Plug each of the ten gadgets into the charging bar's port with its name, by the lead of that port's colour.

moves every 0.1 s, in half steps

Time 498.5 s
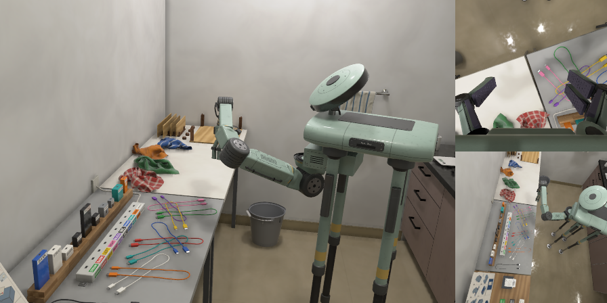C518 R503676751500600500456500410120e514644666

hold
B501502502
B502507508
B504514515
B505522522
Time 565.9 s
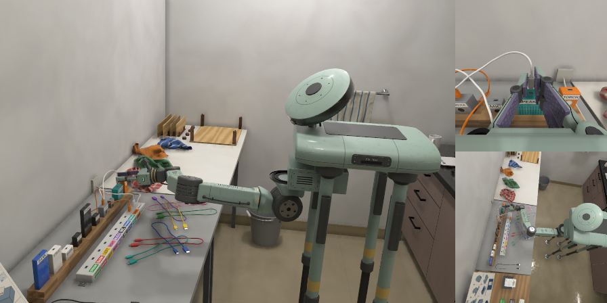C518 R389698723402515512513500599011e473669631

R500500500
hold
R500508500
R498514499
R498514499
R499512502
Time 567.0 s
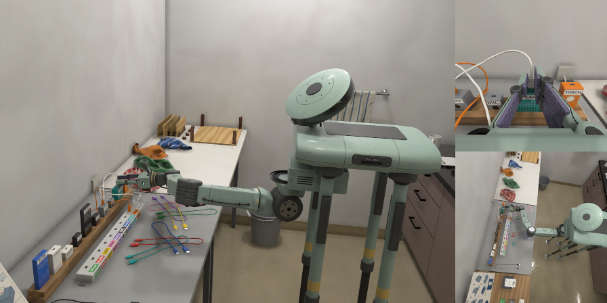C518 R388702723402514512512500599011e473672631

R498514499
hold
hold
R498516499
R498524499
R500528500
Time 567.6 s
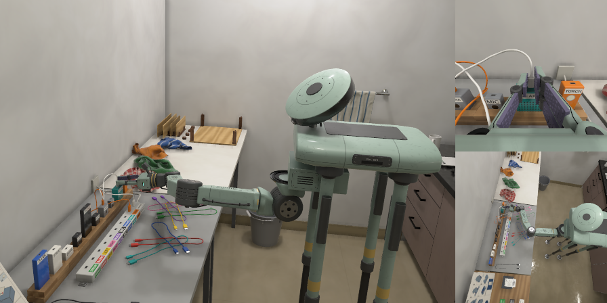C518 R388703723402513513513500599011e473673631

R498534499
hold
hold
R498514499
R498496499
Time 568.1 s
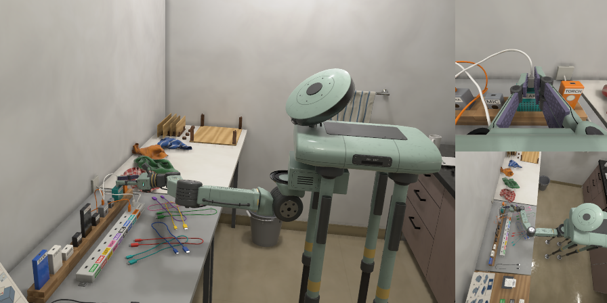C518 R388703723402513513513500599011e472673631

R498486499
R500480500
R500476500
R500480500
R500488500
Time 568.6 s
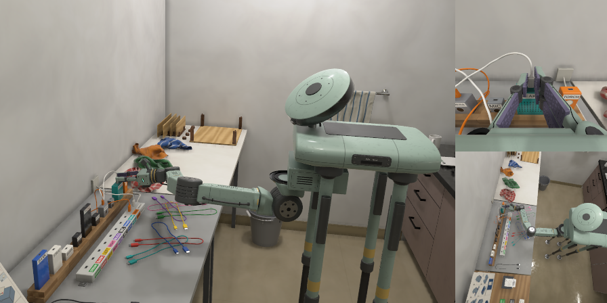C518 R388699723402515512513500599011e473670630

hold
hold
hold
R500506500e500494506
R500510500e500498506
R500512500
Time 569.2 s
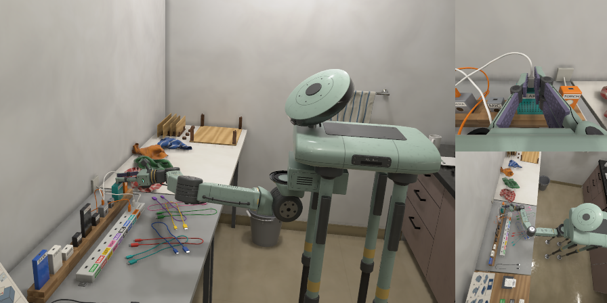C518 R388699723402515512512500599011e473669631

R500514500
R500514500
R500514500
R500512500
R500510500
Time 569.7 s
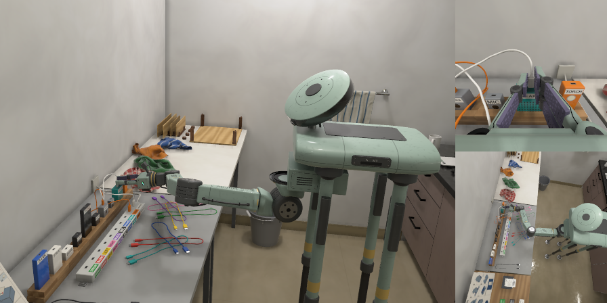C518 R388703723402515512513500599011e473672631

hold
R500508500
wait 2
R500504500
R500500500499500498514
hold
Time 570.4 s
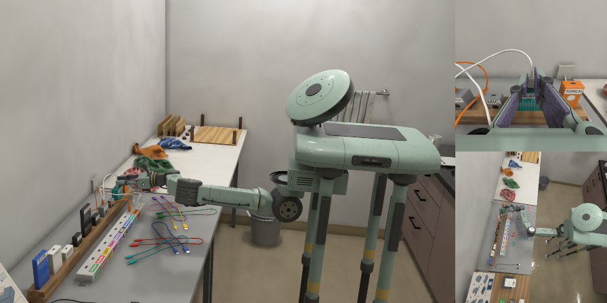C518 R388703723402515512513500599012e473672631

R500498500500500500500
hold
hold
hold
R532494497501500498505
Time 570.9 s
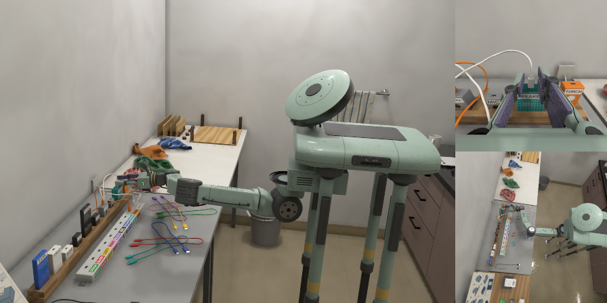C518 R388702723402515512513500599026e473672631

R566486496499498496500
R585478501497496487500
R588474510497494474500
R582476517497490468500e505462520
R573478523498490464500
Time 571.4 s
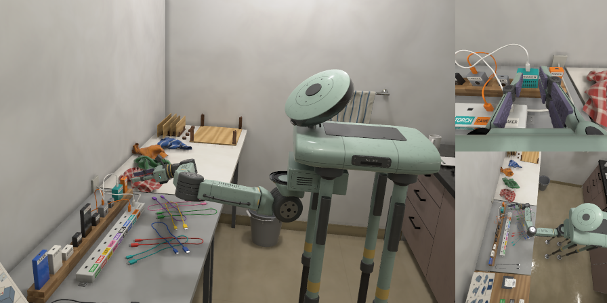C518 R407698724404528509510500600031e474664630

R566484525498490462500
R564490522498490462500
R562494522498490464500
R564498524498488462500
R560504523500488463500
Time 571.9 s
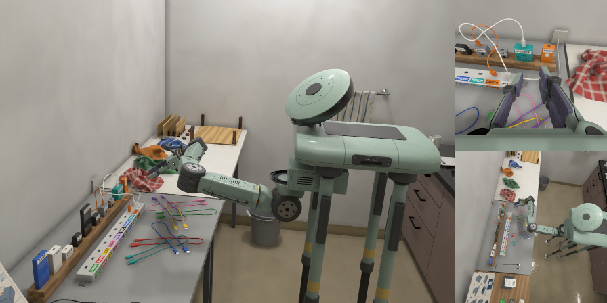C518 R426695730421561499499500600031e475661641

R559510521502490463500
R559512521502490463500e505502541
R557512520502488463500e508490538
R557512520503488466500e510482532
R559510521504490464500e510480530
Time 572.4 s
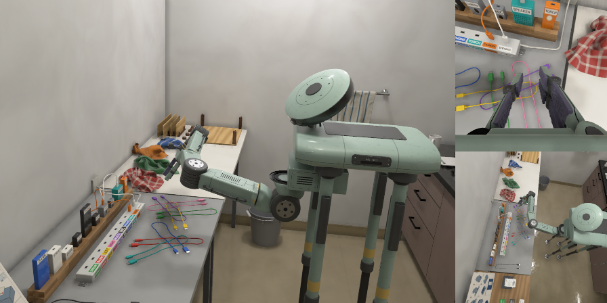C518 R442698736447584494489500599031e476660650

R557512520504490464500e509484526
R557512520506490464500e506494523
R557514520508488465500e505494518
R557514518508488465500e503500513
R557516518508490465500e499516512
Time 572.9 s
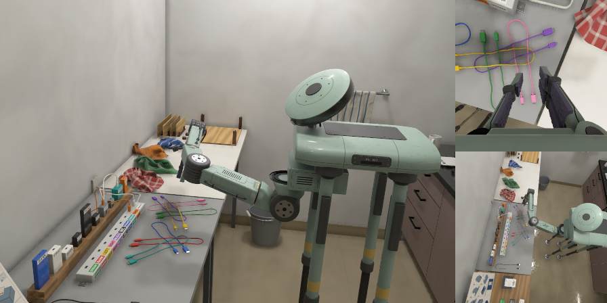C518 R458701742478597495479500598031e478658656

R557518518508490465500e496530507
R555522518510488465500e493536509
R555522518510488465500e493538502
R546520515508490471500
R534516512506492479500
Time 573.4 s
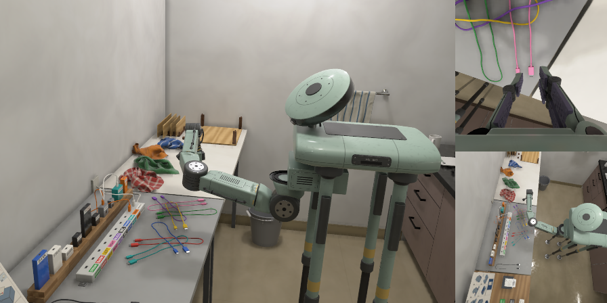C518 R473706746508600503469500595031e477667657

R519510505503496488500
hold
hold
hold
R498530499
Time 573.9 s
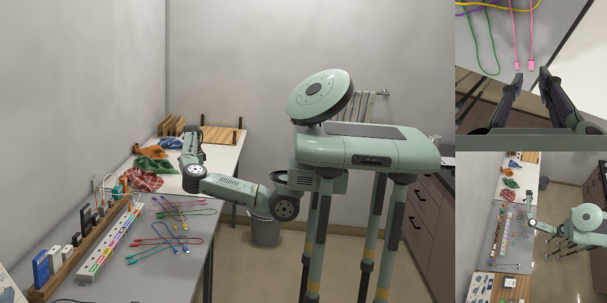C518 R475708747513599504467500594031e476669657

R498562499
R498580499e493540488
R498580499e496536486
R500566500e496532491
R502546501e499526498
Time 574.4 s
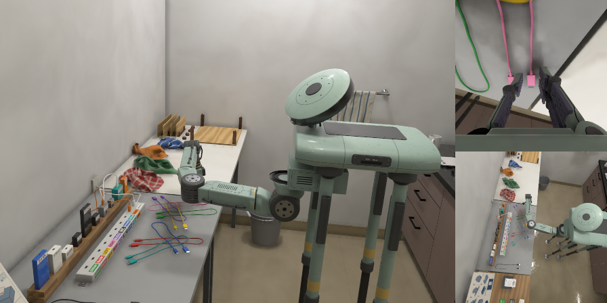C518 R475726747514599504467500594031e475679655

R502522501e497510497
hold
hold
R500502500500498500469
hold
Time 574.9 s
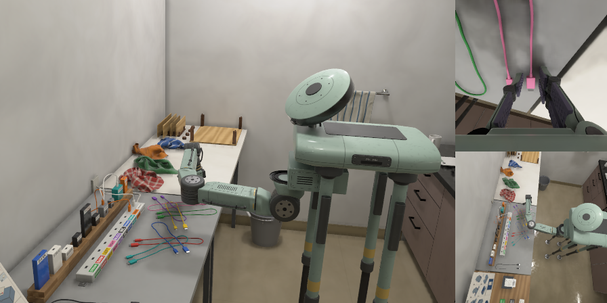C518 R475729747513599505467500594030e475680655

hold
hold
hold
hold
hold
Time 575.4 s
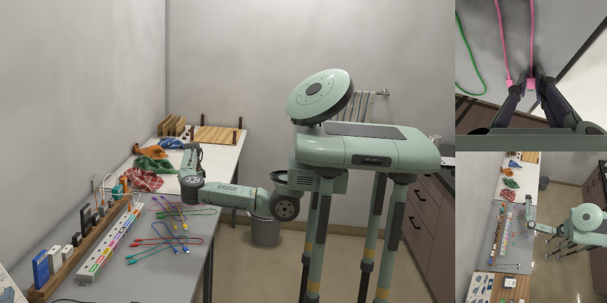C518 R475729747513599505466500594016e475680655

hold
hold
hold
R500466500499504502500
R499430498498510508500
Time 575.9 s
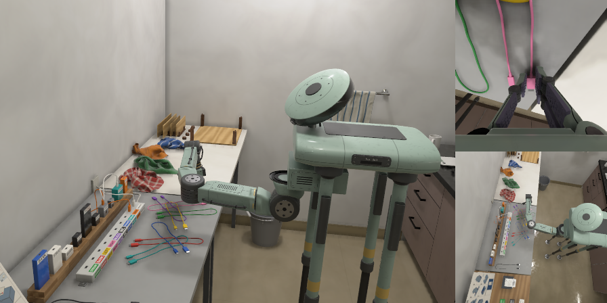C518 R475724747512599504468500595016e475679655

R494410492496516515500e506438508
R488406484493520523500e508428500
R483410479494524527500e508434494
R481420478496526528500e508440488
R482430476496526528500
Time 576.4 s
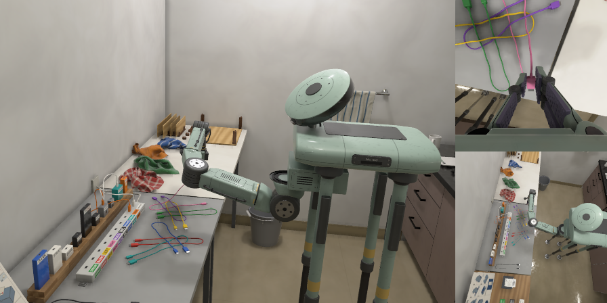C518 R472703743492600500486499599016e477662654

R480430474498526529500
R480434474500526529500
R478436475500524529500e507456460
R480434476502524530500e510454459
R482430474503526528500e509458455
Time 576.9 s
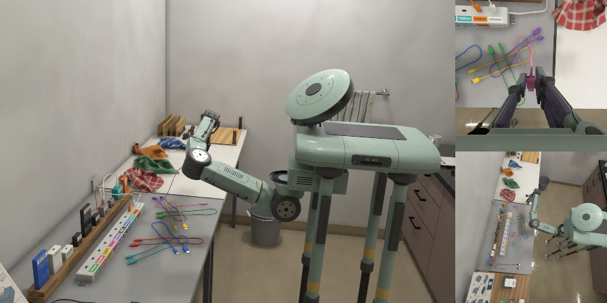C518 R466683735463593507513498599016e479649645

R482428474503524528500e509464453
R480428474504524528500e510468451
R482424476504524528500e512470449
R483422479504524528500e512472449
R485416479504524530500
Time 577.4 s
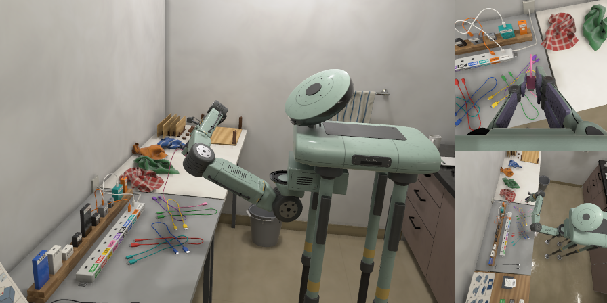C518 R461662729443580521536501593016e481641632

R487412480503522532500e506490462
R488408482503522532500e500504471
R488406484504522530500e504496470
R489400487502520530500e510486472
R493394490501520534500e504496487
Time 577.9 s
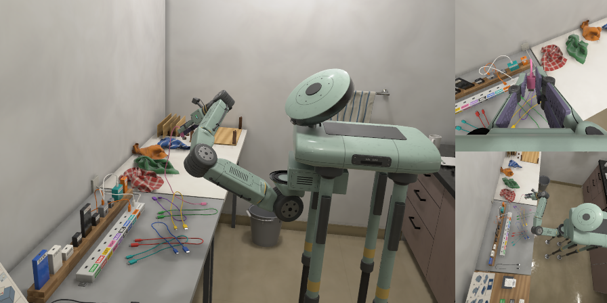C518 R458636724429560536553512584016e483638623

R496390493501518534500e504494493
R497390495500516531500e512482495
R499392496498514531500e506488510
R501406498499512527500e503492513
R498446501499506516500
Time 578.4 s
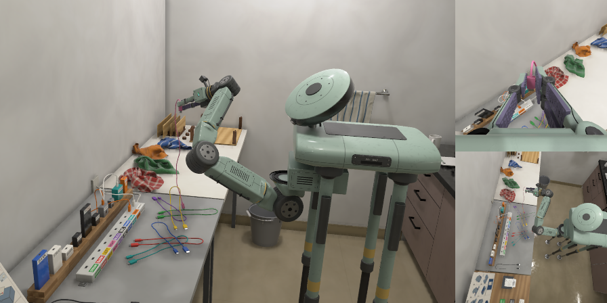C518 R458608723421541546558528576016e485635623

R499480502
hold
R500502500
hold
hold
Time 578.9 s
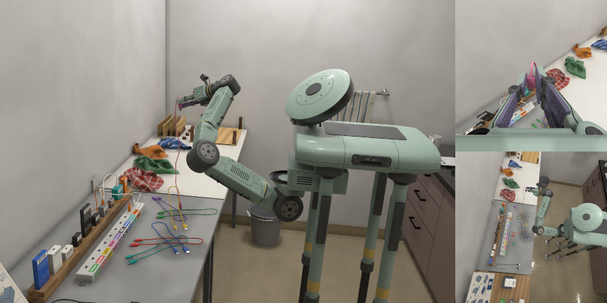C518 R458607723420539546558529576016e485635623

hold
hold
hold
hold
hold
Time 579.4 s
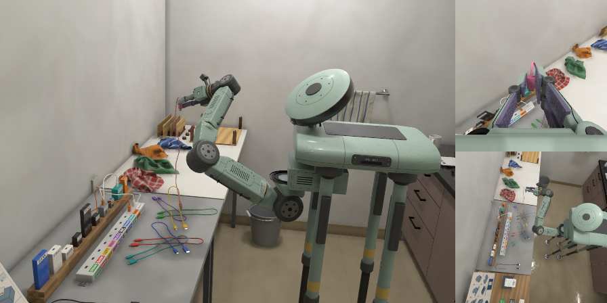C518 R458607723420539546558529576016e485635623

hold
hold
hold
hold
hold
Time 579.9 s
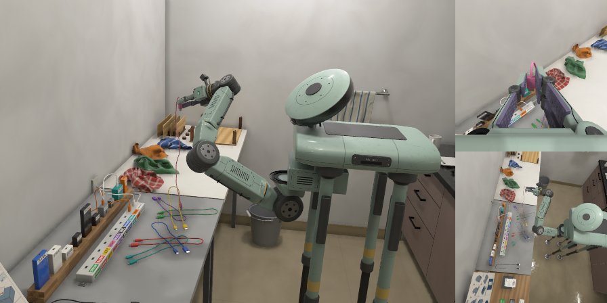C518 R458607723420539546558529576016e485635623

hold
hold
R501474504504500501500
R502446509507500504500e503490528
R503434511509500505500e501494542
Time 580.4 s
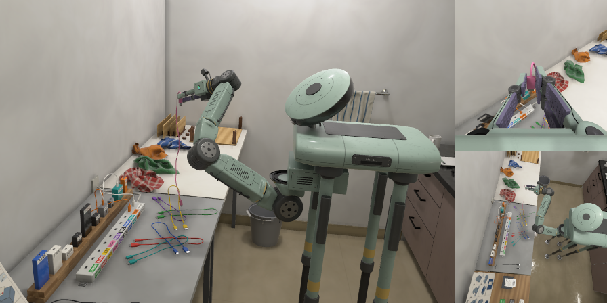C518 R458602724420538547558527577016e486633626

R503436513510500503500e507488535
R501434513509500505500
R503432511511500505500e512480530
R504438509509500505500e506492539
R502450509507500504500e507490533
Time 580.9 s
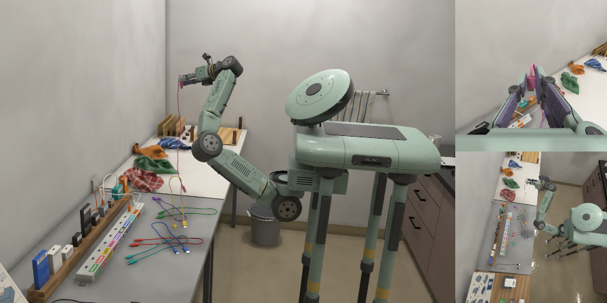C518 R459583727419531550557522579016e488629636

R498470506
hold
R500498500502500501500
hold
hold
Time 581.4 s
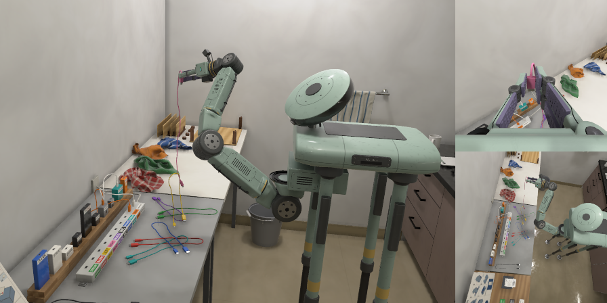C518 R459580728419529550557521579016e489628638

hold
hold
hold
hold
hold
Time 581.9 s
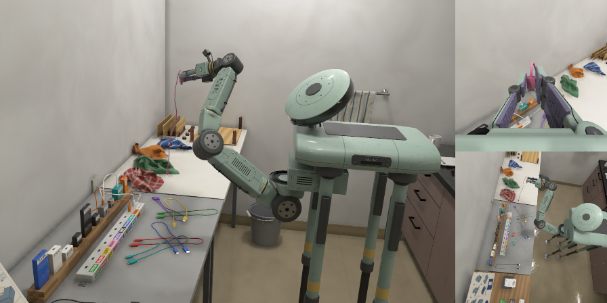C518 R459580728419529550557521579016e489628638

hold
hold
hold
hold
hold
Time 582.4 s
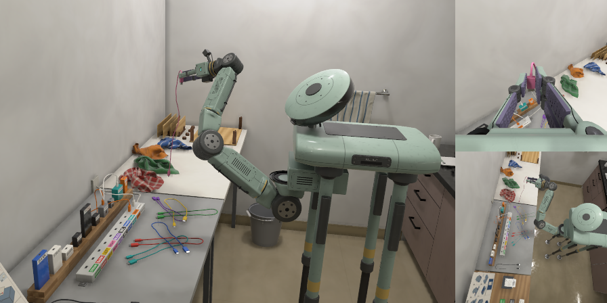C518 R459580728419529550557521579016e489628638

hold
hold
hold
hold
hold
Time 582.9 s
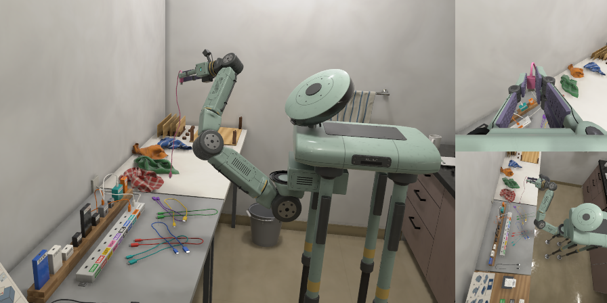C518 R459580728419529550557521579016e489628638

hold
hold
hold
hold
hold
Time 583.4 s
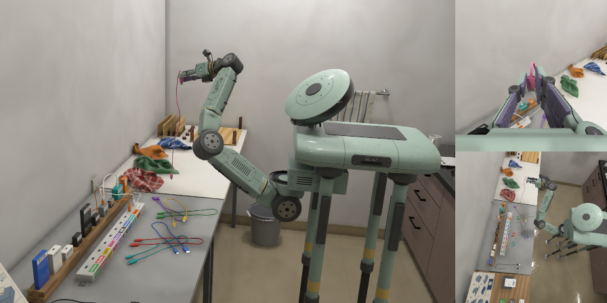C518 R459580728419529550557521579016e489628638

hold
hold
hold
hold
hold
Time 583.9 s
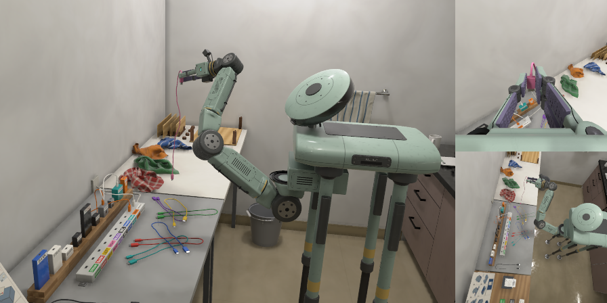C518 R459580728419529550557521579016e489628638

hold
hold
hold
hold
hold
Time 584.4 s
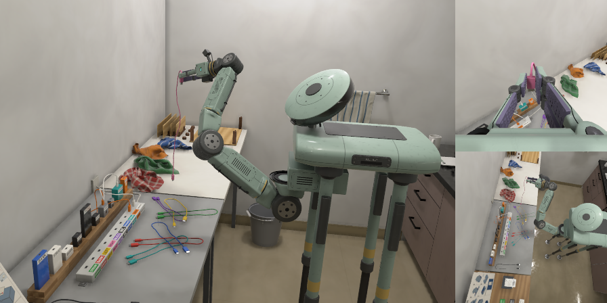C518 R459580728419529550557521579016e489628638

hold
hold
hold
hold
hold
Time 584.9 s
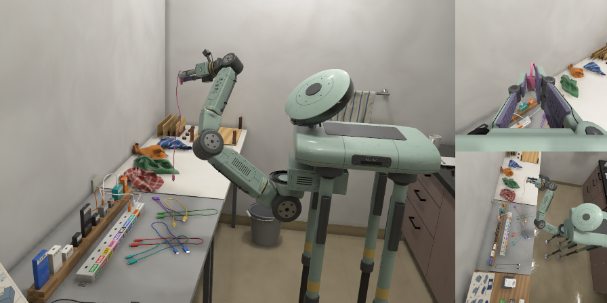C518 R459580728419529550557521579016e489628638

hold
hold
hold
hold
hold
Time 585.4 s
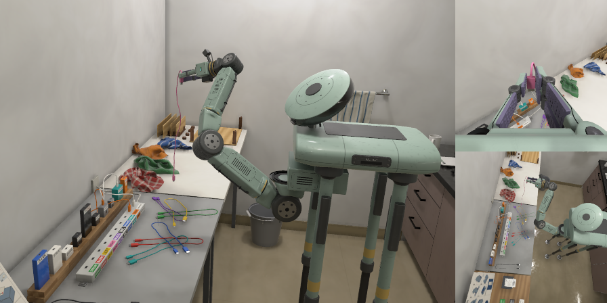C518 R459580728419529550557521579016e489628638

hold
hold
hold
hold
hold
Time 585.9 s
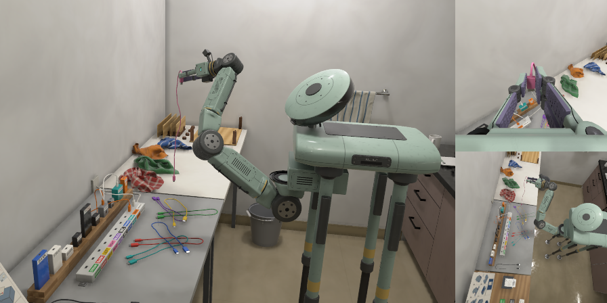C518 R459580728419529550557521579016e489628638

hold
hold
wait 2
R505482483501498502500
R508464465504496507500
R511460455506494510500
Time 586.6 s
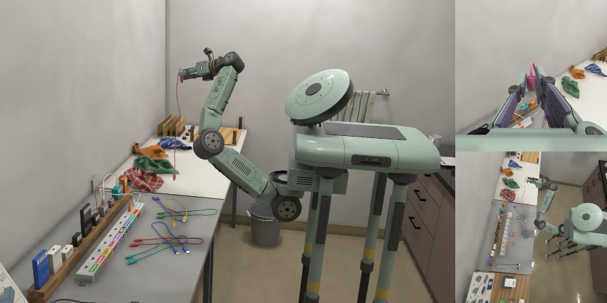C518 R460577724417527550555522580016e490627636

R511470453506494510500
R511486447507494510500
R513500439507492510500
R514516427500490508500
R517528418492488506500
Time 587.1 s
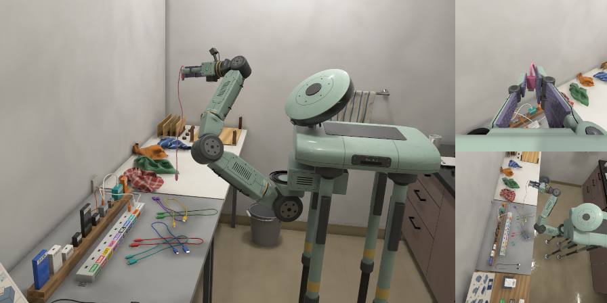C518 R463573710413516546549522585016e489629624

R520540408488486505500
R521548404488484505500
R520554408488484505500e510518420
R518560414487484503500e533506399
R518562422488484499500e547496401
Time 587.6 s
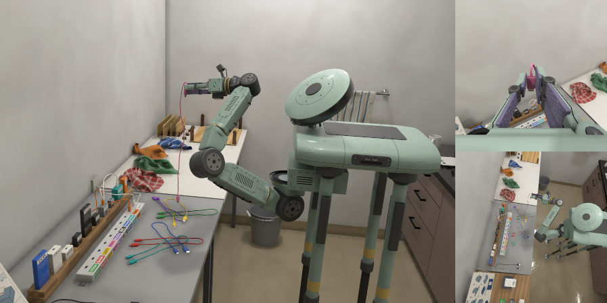C518 R469587684406514531534534588016e491634602

R515564433490484493500e551490415
R511570447490484491500e547494430
R509572455492486492500e542500441
R510580459494486492500e546502440
R508588463494488492500e545504444
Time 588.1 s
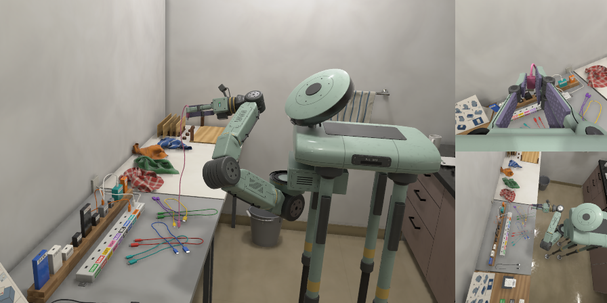C518 R472607669404521516524539589016e504634582

R504592478496490486500e521508471
R498596493498490479500e500508492
R492602498497490474500e513496489
R485604494498490477500e517500484
R469594479500490479500
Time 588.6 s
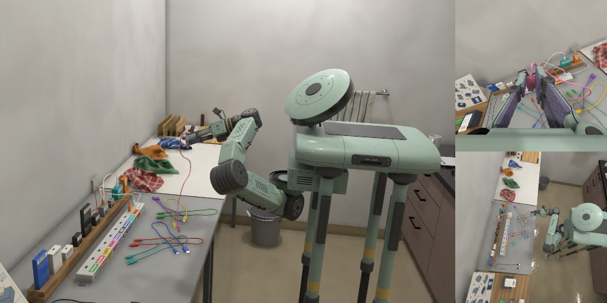C518 R471633665408538506522538590016e509635576

R447582466501490484500
R432558454502492492500
R423542447502494499500
R418532444503494503500
R413530440503494505500
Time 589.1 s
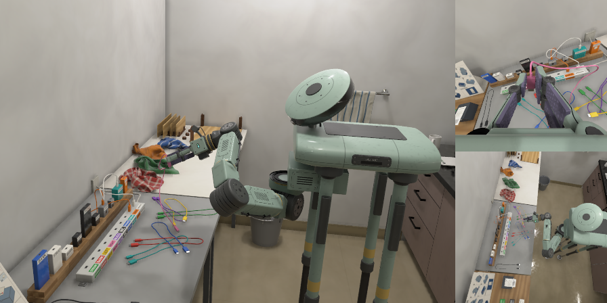C518 R455648655410544501518535592016e509650567

R414528443504498507500
R415528441504498509500
R417530441503500513500e526562466
R419532442504500516500
R422544445506502516500
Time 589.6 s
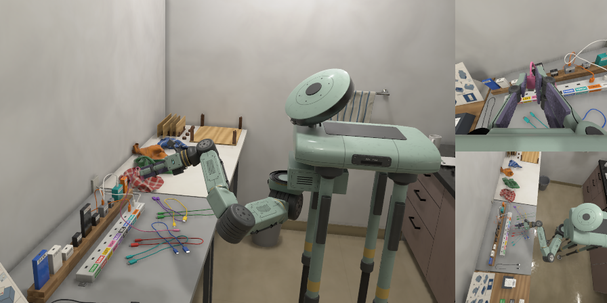C518 R430658637407536500513533594016e515667557

R429560451506502516500
R443576459506502516500
R457588467506504514500
R469596477509504513500
R479592486509504511500
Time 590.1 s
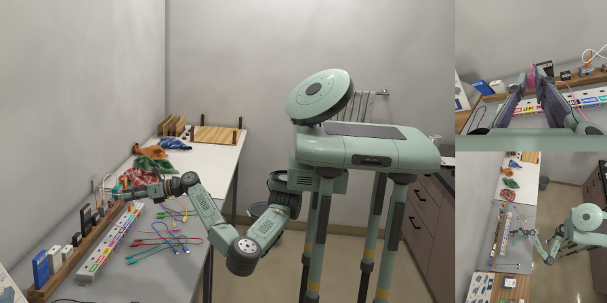C518 R416677628403525504511529595016e523693553

R490560493
R499520498
hold
R500500500500500500500
hold
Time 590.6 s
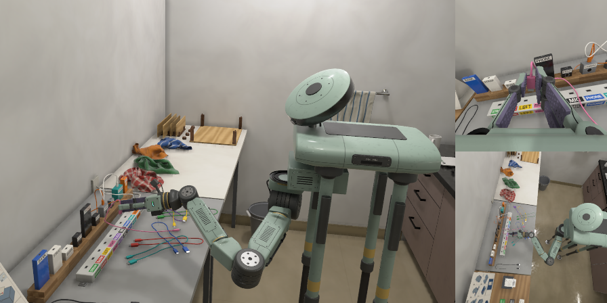C518 R414687626402521506512526596016e526701553

hold
hold
Re502474492
Re507440483
R500498500e507420483
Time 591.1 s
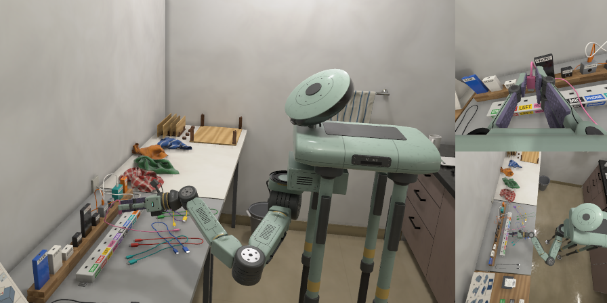C518 R414687626402521506512526596016e526695552

Re508418486
Re507418491
Re508420494
Re506420500
Re505420505
